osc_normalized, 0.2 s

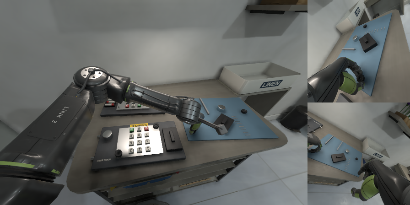R 351 -385 235, -1 0 -100, 100 0 -1, 28, tips 15 17 124, 15 77 125, 6 43 74, -10 40 66, -21 39 60. L 449 -112 26, 0 0 -100, -87 49 0, 20, tips 15 -29 124, 24 -65 125, 6 -64 125, -10 -40 64, -21 -39 58. Base. Head 10 41. Camera 104 12 468, 75 14 -65, 18 -98 0

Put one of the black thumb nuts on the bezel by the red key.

[0.000, 0.000, 0.000, 0.000, 0.000, 0.000, 0.41, 0.000, 0.000, 0.000, 0.000, 0.000, 0.000, 0.000, 0.000, 0.000, 0.000, 0.000, 0.000, 0.000, 0.000, 0.000, 0.001, 0.001, 0.013, 0.000, 0.000, 0.000, 0.89, 0.000, 0.000, 0.000, 0.002, 0.009, 0.000, 0.000, 0.000, 0.000, -0.002, 0.000, -0.011, 0.000, -0.002, -0.006, 0.000, 0.000, 0.000, 0.000, 0.000]
